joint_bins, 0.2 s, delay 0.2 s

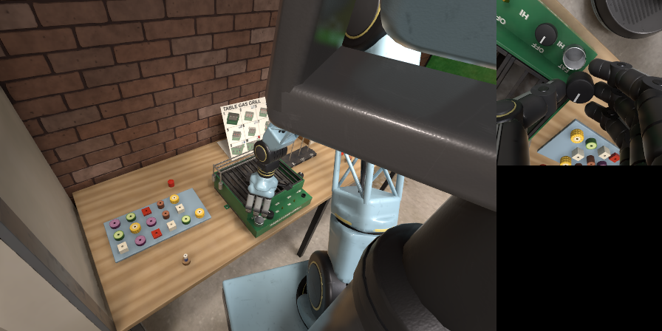R joints 17 27 21 136 -21 21 -127, 488 21 166, -4 3 -100, -86 51 5, 31, tips 0 -27 176, 30 19 177, 0 27 179, -30 19 177. Torso joints 597. Base. Camera -72 294 947, 69 -26 -68, -27 -96 9

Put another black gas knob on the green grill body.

144 138 123 116 129 130 123 26 128 128 128 128 128 128 128 128 128 128 128 128 128 128 128 128
